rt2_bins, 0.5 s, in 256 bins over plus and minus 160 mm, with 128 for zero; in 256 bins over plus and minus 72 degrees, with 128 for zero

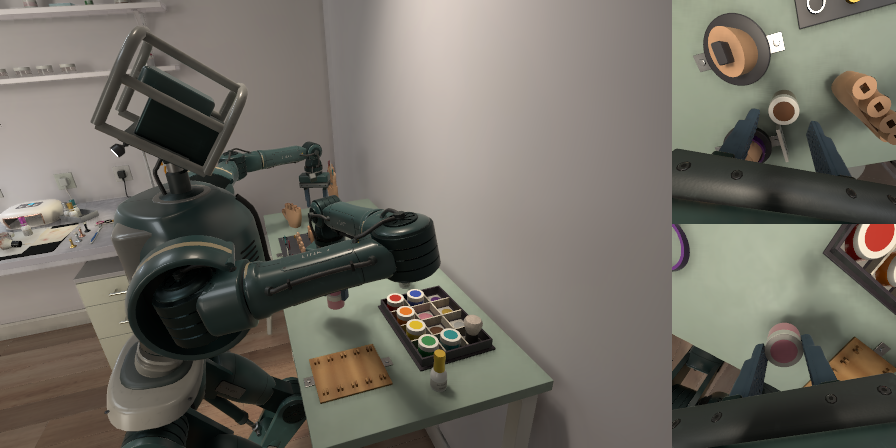R 304 22 85, 0 0 -100, 75 -67 0, 41. L 392 634 77, 0 0 -100, -89 45 0, 56. Base. Camera 154 -710 596, 20 89 -41, 96 -25 -7

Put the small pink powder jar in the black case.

0 207 101 145 128 128 127 168 128 128 128 128 128 128 124 128 128 128
